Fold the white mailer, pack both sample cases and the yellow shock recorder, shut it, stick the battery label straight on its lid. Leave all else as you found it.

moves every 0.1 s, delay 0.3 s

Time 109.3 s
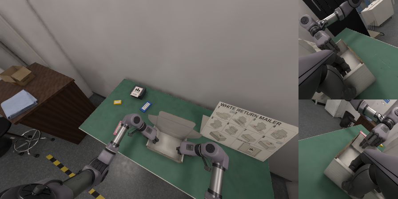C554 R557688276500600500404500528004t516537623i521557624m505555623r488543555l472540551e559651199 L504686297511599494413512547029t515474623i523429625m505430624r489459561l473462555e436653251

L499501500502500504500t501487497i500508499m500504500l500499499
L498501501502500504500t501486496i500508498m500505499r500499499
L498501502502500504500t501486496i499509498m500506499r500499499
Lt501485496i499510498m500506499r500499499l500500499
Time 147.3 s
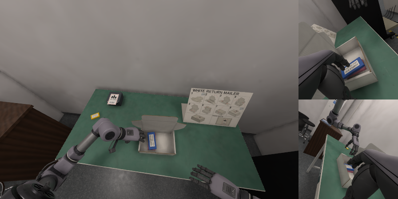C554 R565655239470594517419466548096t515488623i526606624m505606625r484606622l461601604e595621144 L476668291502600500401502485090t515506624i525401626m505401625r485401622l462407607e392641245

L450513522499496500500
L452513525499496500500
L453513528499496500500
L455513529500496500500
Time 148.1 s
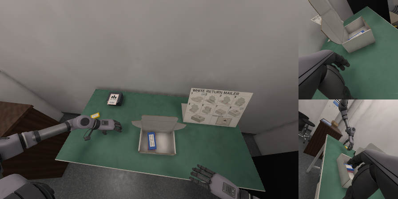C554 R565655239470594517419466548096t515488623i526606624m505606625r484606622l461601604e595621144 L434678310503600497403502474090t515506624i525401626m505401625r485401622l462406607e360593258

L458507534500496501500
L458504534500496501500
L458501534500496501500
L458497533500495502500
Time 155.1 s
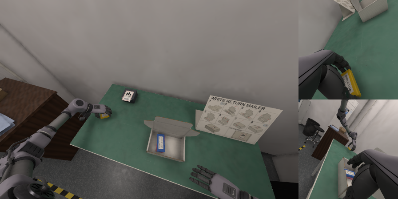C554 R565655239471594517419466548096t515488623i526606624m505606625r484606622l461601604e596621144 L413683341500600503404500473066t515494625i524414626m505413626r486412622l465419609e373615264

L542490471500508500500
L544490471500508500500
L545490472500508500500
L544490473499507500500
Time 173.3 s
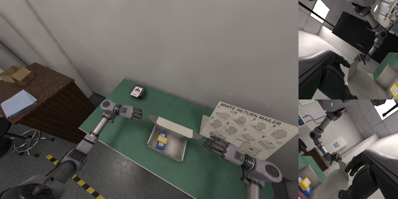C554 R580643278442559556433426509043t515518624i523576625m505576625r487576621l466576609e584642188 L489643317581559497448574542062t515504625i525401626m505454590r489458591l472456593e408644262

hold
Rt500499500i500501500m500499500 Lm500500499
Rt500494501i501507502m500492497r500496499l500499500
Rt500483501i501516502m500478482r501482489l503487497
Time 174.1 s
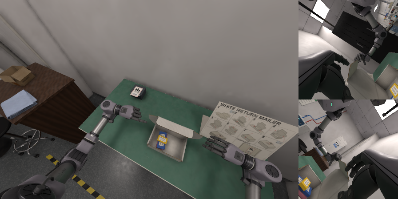C554 R580643278442559556433426509048t515512625i524584627m505566620r487570619l466573609e584642188 L489643317581559497448574542071t515512623i526396625m505457574r489460566l473463560e408644262

Rm500499494r500499492l500500489
Rr500501496l500501496
hold
Rt500508502i500498501m500500499 L500500501t500494501i499506501
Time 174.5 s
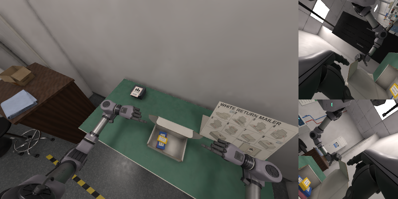C554 R580643278442559556433426509069t515489623i526603625m505544579r489539570l473537563e584642188 L489643317581559497448574542071t515512623i526396625m505457574r489460566l473463560e408644262

R501499503501499499500t500511502i499494501 L502500503501501500500t500490501i499510501
R501499506501498498500t500514501i499491500 L504499506502503501500t500488501i499512501
R502498509500497498500t500512500i499490500 L506498507502503501500t500489500i499511500
R502499508500497498500t500510500i499490500 L506498507502503501500t500489500i499510500
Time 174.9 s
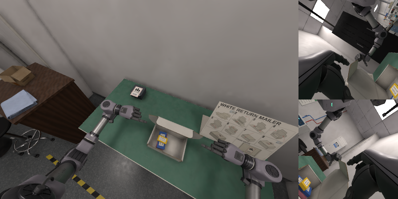C554 R580643278442559556433426509069t515489623i526603625m505543575r489540567l473538560e584642188 L488643317581559497448574542069t515511623i526397625m505457574r489460566l473463560e408644262

R501499507501498498500t500510500i499490500 L505499507502503501500t500489500i499510500
R501499507501498498500i499489500 L505499507502503501500t500493500i499510500
R501498508501498498500t500505500i499490500 L505499507502502501500t500495500i500505500
R502499508500498498500t500503500i500496500 L505499507501502501500t500496500i500504500
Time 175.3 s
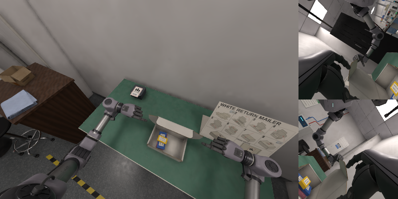C554 R581643281442560554431428506047t515505624i525591626m505544574r489540566l473538560e585641193 L491643320580560495448572546047t515496624i524412626m505457574r489460566l473463560e413644266

R502499507500498498500t500502500i500497500 L505499507501503501500
R502499507500498498500t500502500 L505499507502503501500
R501498508501498498500t500499500i500498500 L506499507502503501500t500501500i500502500
R501499507501498498500t500505500i499492499m500500499r500500499l500500499 L505499506502503501500t500495500i499508499m500500499r500500499l500500499
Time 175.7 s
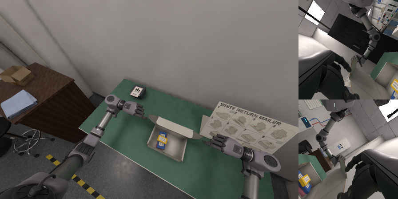C554 R581642284442561553429430503034t515513624i523579626m505544574r489540566l473538560e585640198 L493642323579561494449570550035t515488624i523420626m505457574r489460566l473463560e417643270

R501499507501497498500t500501500i500500499m500500499l500499500 L505499506502502501500t500501500i500501500m500500499r500500501
R502499508500497498500i500501500m500499500 L505498507502502501500t500498500i500501500m500501500r500500501
R501499508500498498500m500500501l500500501 L505498507502503501500i500496500m500500501r500500501
R501499507500498498500 L505499507502503501500l500500501
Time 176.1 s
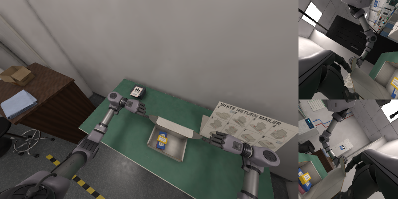C554 R582642287442562552427432500031t515514625i523576626m505544574r489540566l473538559e585638203 L495642326578562492451568554031t515487624i523424626m505456574r489460566l473463560e421642274

R501499507501498498500r500500501 L505499507501503501500i500498500
R502499507501498499500 L505499506501502500500
L503499504501501500500
R500500501
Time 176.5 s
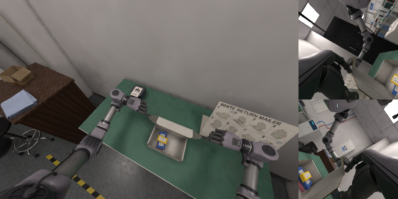C554 R582641290442564550425434497030t515515625i523577626m505543574r489540566l473537560e586636208 L497642328577564491452566558030t515485624i523423625m505457574r489460566l473463559e425640278

hold
R500500500500500499500 L500500500
hold
hold
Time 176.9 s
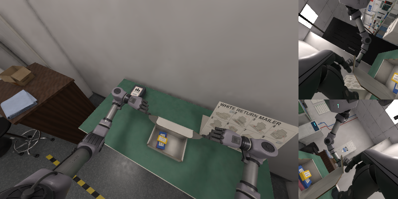C554 R583641292441564550425434495030t515515625i523577626m505544575r489540566l473538560e586635211 L498641330576564490453565559030t515485624i523422625m505457575r489460566l473463560e428639281

R492508505496497500500 L508508497498503504500
R485516510492494499500 L516516495496506507500
R482519513490493498500 L521520495495507508500
R483518511490494498500t500502500i500498500 L519518494495506508500t500498500i500501500
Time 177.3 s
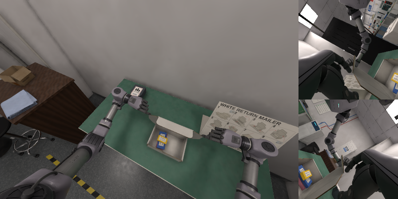C554 R583641292442564550424435495030t515515625i523577626m505544575r489540566l473538560e586635211 L498641330576564490453565559030t515485624i523422625m505457575r489460566l473463560e428639281

R487514506493500500500t500505499i500496499m500500499r500500499l500500499 L514514494495500505500t500496500i500503500m500500499r500500499l500500499
R491509503495507502500t500502500i500499500 L508509495495492502500t500490499i499509499m500500497r500500497l500500498
R496505498497513503500 L501505496495486501500t500498500i500501500m500500499r500500499l500500499
R498502496497516504500 L499502496495484501500t500502500m500500501r500500501l500500501
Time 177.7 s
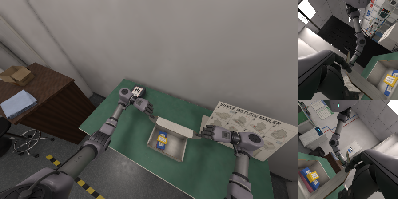C554 R576649296439571536423436497030t515515625i523577626m505544575r489540566l473538560e582633219 L505649327568571479452564559030t515485624i523423625m505457575r489460566l473463560e437638283

R498500495494517504500 L498500495494484502500l500500501
R496500495491516503500r500500501 L498500494492484505500t500504500m500500501r500500501
R495500495489515503500 L499500493490485506500t500503500
R495500495489515504500 L499500493490485505500t501503500
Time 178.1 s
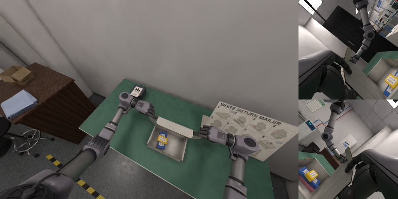C554 R574651296442571541427433513028t515517624i523576626m505544574r489540566l473538559e580639212 L507651326569571485441567545024t515480624i523426625m505457573r489460565l473463559e434642276

R495500495489515505500 L500500493489485504500
R494500495490516506500t502501500 L500500492489484504500
R494500496491515507500 L501500492489485503500t503500501
R494500496491515508500t503502500 L501501492488485501500i500499501
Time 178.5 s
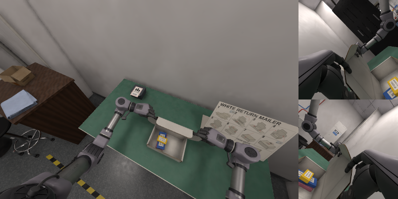C554 R572651295448575542436434538028t514516624i523576626m505544574r489540566l473538559e577644201 L507651324566575490428566522028t513484624i523425625m505457574r489460566l473463559e427646268

R494501496492515508500 L502501493488485500500
R493501497492516509500t504502500 L502501493488484499500t504498500i500499500
R493501497494516509500t504502500 L503502493490484499500
R493501498495516508500t504502500i500499500 L503502493491484498500
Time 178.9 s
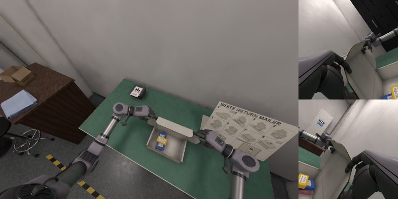C554 R570651293450576543453435560029t513516624i523576626m505544574r489540566l473538559e575647191 L507651321564576492424564495029t513485625i523424626m505457574r489460566l473463559e421649259

R493501498497517506500t504502500 L503501493493483498500t503499500i500501500
R492501498498519505500 L504501493495481498500i500502500
R492501498499519505500t504502500 L504501493496481497500t502498500i500502500
R493501499499519506500i500498499 L504501494496482497500t501494499i500506499m500500499r500500499l500500499
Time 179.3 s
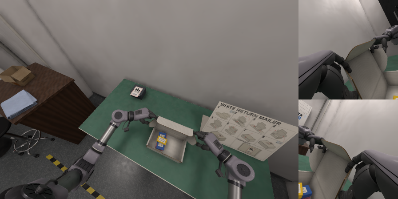C554 R567652292452574547476437574028t514517624i523577626m505544574r489540566l473538559e570649182 L508652318567574496429562468029t515483624i523422626m505457574r489460566l473463559e418651250

R493501500499519506500i500497499 L505502494495481497500t501490498i499511498m500500497r500500497l500500497
R493501500500517505500t504501500 L504501495496482497500
R496501499500511503500i499496500 L502501496497489497500t502492499m500500497r500500497
L500501499499497499500t503495500i499508500m500500497r500500497l500500498
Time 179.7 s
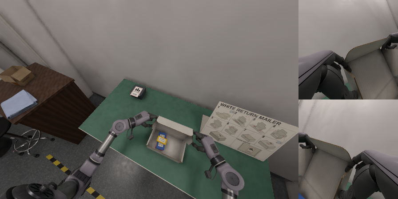C554 R564652292461572557502438579028t514518624i523578626m505544574r489540566l473538559e562651172 L510652316569572509443562446028t514482624i523422626m505457574r489460566l473463559e417652238

R503501501499494499500t502503500r500500499 L498502503501506501500t503498500i499506500m500500497l500500498
R506501500499486498500t502506499i500494499m500500499 L496502505502513502500t504499500i500505500r500500498
R508501501499482497500t501504500i500496500 L495502506502517503500t503501500i500504499m500501500r500499500l500499500
R507501501500482497500t501500500i500498500m500500501 L496501505502518503500t502503501i500501500m500500503r500500503l500500503
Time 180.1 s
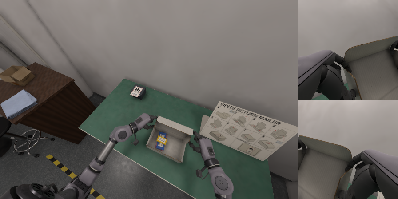C554 R563651292468570563517438577028t515517624i523578625m505544574r489540566l473538559e556652169 L511651315569571518454561436023t512479623i523424625m505456570r489460562l473463556e419653231

R506501501500482496500t500497500i500500501m500500501 L496501505502519502500t502505501i500499500m500500505r500500505l500500504
R506500500499482496500t500498500i500499500 L496500505502518502500i500501501m500499505l500500504
R509494497500487497500t500498500i500498500 L492494504502513502500i500501500l500500502
R512485492501493499500 L486486503502507501500t501502500i500502500m500500501r500500501
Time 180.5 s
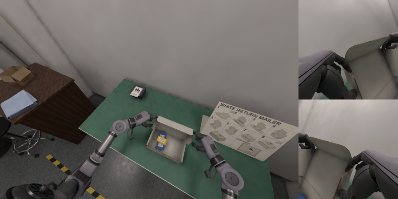C554 R565652292458572554496439579026t515519624i523577625m505544573r489540566l473538559e564651174 L510652316568573505439561449024t514479624i523424625m505457570r489459561l473462556e417652241

R515473487501499500500i500498500 L480473503501501499500
R518464486502503500500t501500500 L478464504501497498500
R512475491 L486474503501497499500t501499500
Ri500501500 Lt500499500
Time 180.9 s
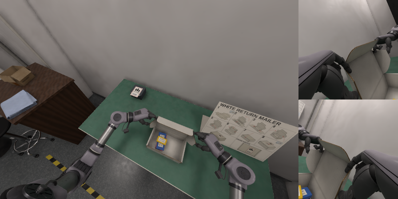C554 R568649290451574546479439576028t514517624i523576626m505544574r489540566l473538559e572648179 L506649317566575495429561464029t515484624i523424626m505456574r489460566l473462559e414650250

R500499500i500501500r500500501
hold
L500500500
hold
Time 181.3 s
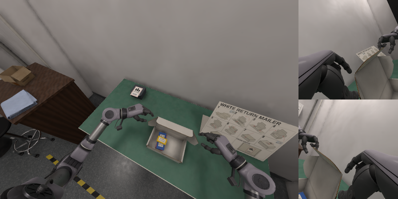C554 R573639286453574548481438576028t515517624i523575626m505544574r489540566l473538559e581644174 L500639319567574498431562463028t515484624i523425626m505457574r489460566l473462559e405645254

L499500500
L499500501
hold
hold
hold
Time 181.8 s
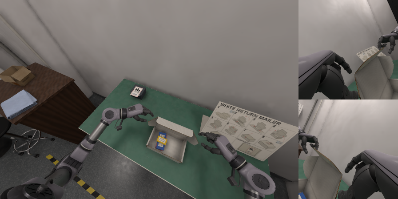C554 R573639286453573549481438576028t515517624i523576626m505544574r489540566l473538559e581644174 L500639319568574498431562463028t515483624i523425626m505457574r489460566l473462559e405645254

Lt500501500i500498500m500500501
Lt500507501i501491501m500499511r500501505l500501501
Lt500517501i502480501m500489532r500498526l501503514
Lt500524499i502478500m500461547r498471551l499489539
Lt500521498i502480498m500441538r496443550l492457547
Lt500514498i501488498m500448519r495442529l487436529
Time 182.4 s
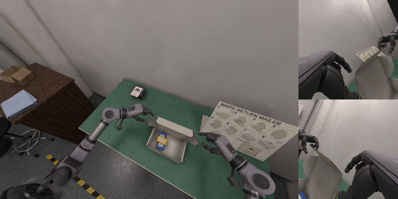C554 R573639286453573549481438576028t515517624i523576626m505544574r489540566l473538559e581644174 L500639319568574498431562463034t515487625i524419626m505457581r489461569l473463560e404645254

Lm500475502r496459506l489449507
Lm500490499r498484498l495475495
Lr499492498l498491496
Ri500502500m500500501
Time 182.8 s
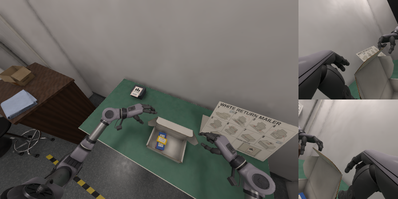C554 R573639286453573549481438576028t515517624i523576626m505544574r489540566l473538559e581644174 L500639319568574498431562463096t515511623i526395625m505399626r485406624l464415609e404645254

Rt500493501i501509501m500501511r500499504l500500502 Ll499496498
Rt500483501i502519501m500510532r500501524l501497514 Lr500499500
Rt500478500i502522500m500539547r499527550l499510539
Rt500478498i502520498m500559538r496554550l492543547
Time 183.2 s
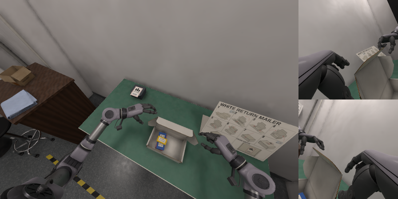C554 R573639286453573549481438576028t515517624i523577626m505544575r489540567l473538559e581644174 L500639319568574498431562463096t515512623i526396625m505394625r484394621l461399604e404645254

Rm500552519r495563529l487564529
Ri501505498l490550507
Rm500510499r498516498l495524495
Rr499507499l498508497
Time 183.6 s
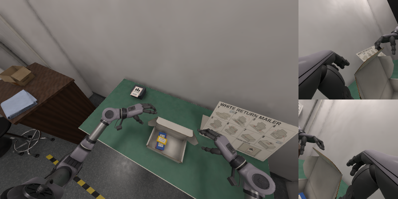C554 R573639286453573549481438576088t515492624i526603625m505588625r487575621l469560607e581644174 L500639319568574498431562463096t515512623i526396625m505394625r484394621l460398603e404645254

hold
hold
Rl499502499
hold
hold
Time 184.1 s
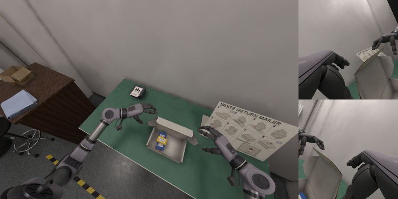C554 R573639286453573549481438576096t515488623i525601626m505606625r484606622l461600604e581644174 L500639319568574498431562463096t515512623i526396625m505394625r484394621l460398603e404645254

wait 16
R497498505504499494500t500501500i500502499m500498500r500498500l500499500 L506498501507502501500t500494501i500501500m500502500r500502500l500501501
R494497510508497488500t500504501i500498499m500494500r500495500l501497502 L512496503515504502500t500490501i500505500m500506500r501505500l501503502
R492496513511495485500t500507501r501492500l501495502 L515496504518505502500r501506500
R490499513510496486500t500508501i500499499m500494500r500495500l501494503 L515499502517504502500m500506500r500505500
R487507512506502491500i500497500m500495501r500495500 L517507498511498501500i500503499m500505500r501506500l501504502
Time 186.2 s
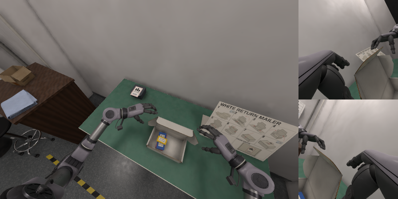C554 R572638288456574551477436573096t515489623i525600626m505605625r484606622l461601604e580644175 L501639319567574501430564468096t515509624i526398626m505395625r484395622l461399604e406645255

R483514511502509496500t500507501i500495501r500496500 L519515495504491500500i500503500
R481519510500512499500t500501500i500498500m500498500r500499500 L520519492501488500500
R480521510500512500500t500504501i500498501r500499500 L521520492500488500500
R482519509500509500500t501498500i500501500 L518519493500491500500
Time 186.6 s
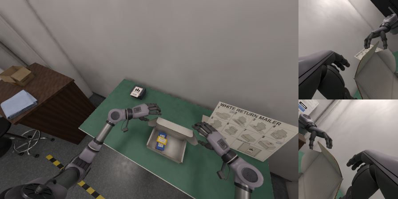C554 R568640294468574559465433566085t515497624i525597625m505598625r485598622l462595607e574647180 L508640320565574516428567482084t515502624i525403625m505402625r485402621l462404606e414649253

R485519506501507500500r500499500 L514519493500493500500t501500501
R489519501502504500500 L507519492501496499500
R492519494504501499500t503501500 L500519490503499498500
R492515486509500497500t504502500 L495515485509500496500t504497501
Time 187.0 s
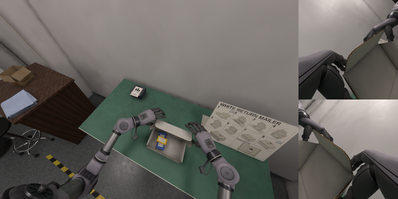C554 R561648298478575563475433570083t513497625i525595626m505596625r485597622l462594607e560652180 L516648318562574526431567472084t513503624i525404625m505403625r485404621l462405607e424654241

R490512480514500495500t505503500 L492511479513500493500
R488512476516500494500 L490512475515500492500t505497500
R489513476516500493500t505502500 L490513476516500492500
R490514478516500493500t505502501 L490514478516500492500t506498500
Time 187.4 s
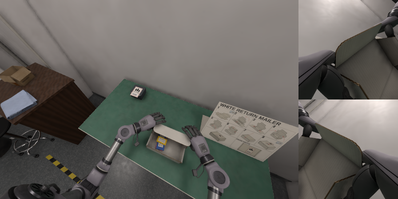C554 R557654295483569570474428564085t512496624i525596626m505596625r485596622l462594607e550654175 L516654313564569534434572477085t512503624i525404625m505403625r485404621l462405607e428655230

R491516480517500493500t505502501 L490516480516500492500
R493519480517500494500 L489519481516500493500t505498501
R495519481515501494500i500499500 L489519484515499493500
R497513488510501496500 L493512491509499495500
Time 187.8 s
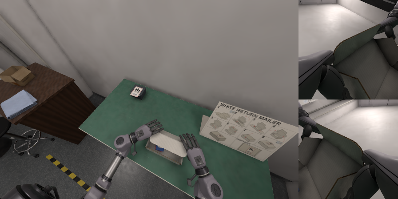C554 R553659286489553584465418546084t515497624i525597626m505596625r485596622l462594607e537654165 L512659304571552548443582495083t515502624i525404625m505403625r485404621l462405607e431653213

Ri500498499 L498504497503500498500t502499501i500501501
hold
Rt501502500 Lt501499500
R501499500499500501500 L499501500t500499500m500501500r500501500l500501501
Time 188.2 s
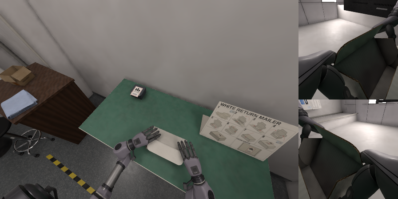C554 R552664280493537592459414531084t517498624i525596626m505596625r485596622l462594607e529652162 L509664299574538556449586509083t517502625i525404625m505403625r485404621l462405607e433651205

R505493498493499502500i500501500 L495501498t499494500i500504500m500502500r500505500l501504502
R508487496486498503500t500502501i500501501 L492500496t499489501i500506500m500504500l501504502
R509483495483499504500 L492500495t500488501
R508482496482499505500t498499500 L493501496t500493500i500504500m500504500r500502500l500502501
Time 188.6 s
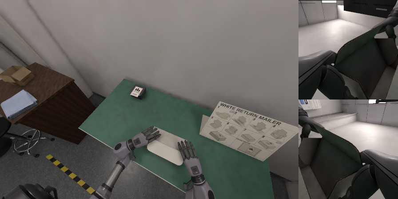C554 R552664280492539592460414533083t517498624i525594625m505596625r485596622l462594607e529652162 L509664299574538556449586509084t516502625i525404626m505404625r485405621l462406607e433651205

R504482496482498505500 Lt500498499r500504500l501504501
R500482496483498505500 L499500499m500502500r500505500
R498482496482499505500 Lt500503500l501503500
R497483497482499505500 Lt500503500i500501500
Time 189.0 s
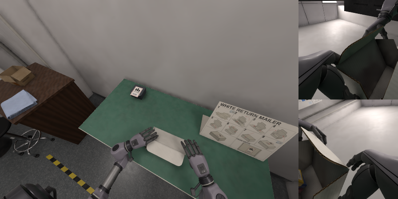C554 R555658278487560579463423553082t516499625i525596626m505596625r485596622l462594607e541651156 L505664297574538556449586509069t515492625i525409625m505408625r485409621l463410609e430651204

R498483497482498505500 Lt500504500r500496500l499494498
R497483497482498505500t500501500i500499500m500498500r500499500 Lt500506499i500496500m500496500r499492500l498491497
R494485498482498505500t500504500m500499500 Lt500507500i501494500m500495500r499491500
R490488499482498505500t500501500m500499500 Li501493500
